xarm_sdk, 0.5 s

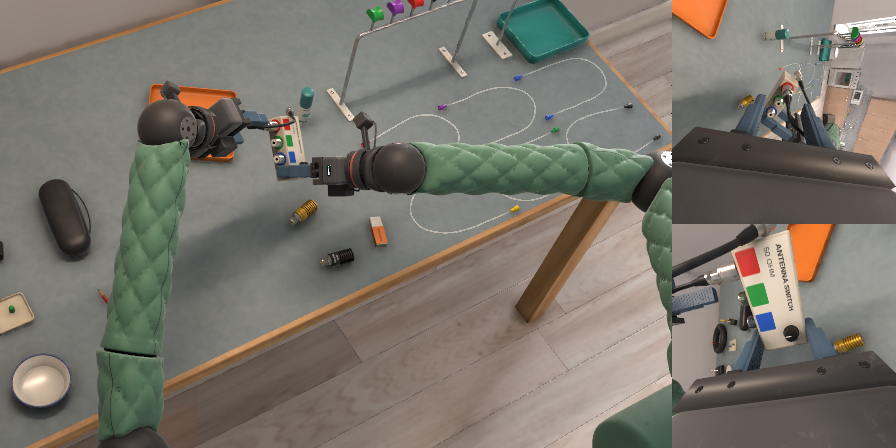R 859 -60 949, 70 46 -56, 7 -81 -58, 55. L 920 5 1039, 7 -81 -58, -26 -57 78, 50. Camera 75 701 2396, 37 -43 -82, -58 -80 16
right.set_servo_cartesian([858.8, -59.8, 949.2, -133.9, -36.7, -26.9])
right.set_gripper_position(421)
left.set_servo_cartesian([920.0, 4.9, 1039.1, 126.6, -14.6, -5.5])
left.set_gripper_position(386)

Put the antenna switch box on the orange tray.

right.set_servo_cartesian([887.8, -54.6, 947.1, -140.2, -34.0, -25.8])
right.set_gripper_position(346)
left.set_servo_cartesian([912.2, 93.7, 1054.0, 125.6, -4.9, 1.5])
